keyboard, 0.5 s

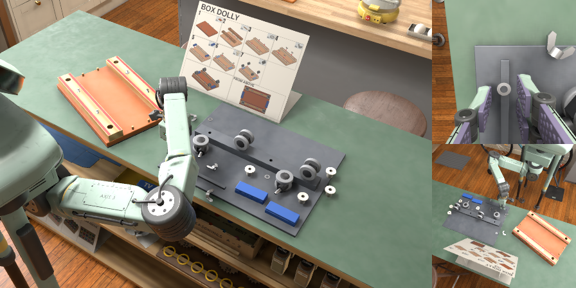R -95 966 945, 0 100 0, 54 0 84, 26. Base. Camera 1894, 2 69 72, 100 -2 0

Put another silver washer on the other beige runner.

> f16 w1
